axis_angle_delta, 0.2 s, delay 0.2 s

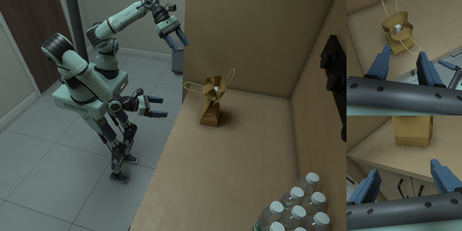R 435 -191 74, 82 47 -31, 50 -87 0, 94. L 483 -63 333, 69 -30 -66, -53 -83 -18, 50. Camera 725 -972 801, -21 70 -68, 96 29 0

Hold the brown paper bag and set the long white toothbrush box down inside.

done
